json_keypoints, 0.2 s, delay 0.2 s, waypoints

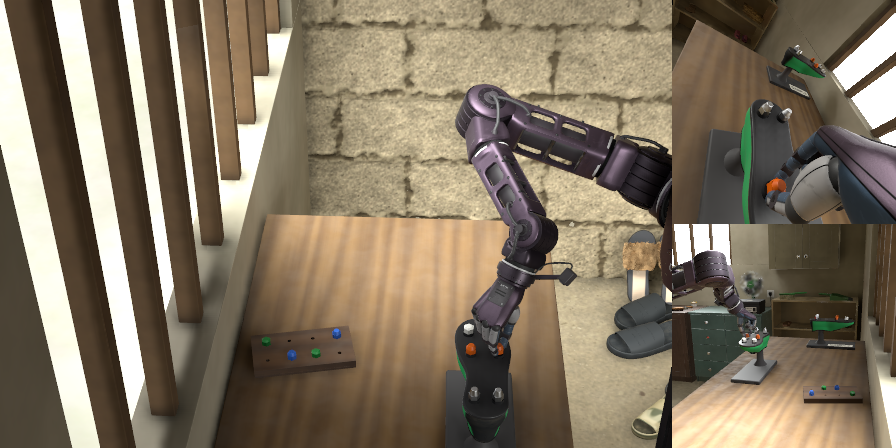R 443 -120 170, -1 1 -100, 98 21 -1, 4, tips 12 27 104, 13 50 106, 6 37 53, -8 36 47, -18 35 43. Base. Camera 1427 904 1451, -44 -68 -59, -83 56 -3
{"arm": {"points": [444.5, -120.3, 290.4, 431.8, -122.0, 170.5, 455.1, -117.0, 170.3], "thumb": [12.3, 27.2, 103.7], "index": [13.1, 49.6, 105.6], "middle": [5.6, 37.5, 52.5], "ring": [-8.1, 36.3, 47.3], "little": [-18.2, 34.7, 42.9]}, "base": [0.0, 0.0, 0.000]}

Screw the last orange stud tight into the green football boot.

{"arm": {"points": [443.1, -120.2, 289.1, 435.0, -112.9, 169.2, 450.4, -125.6, 169.0], "thumb": [17.2, 48.3, 95.0], "index": [17.1, 27.7, 95.6], "ring": [-8.2, 36.5, 47.2], "little": [-17.9, 34.7, 42.9]}, "base": [0.0, 0.1, 0.000]}
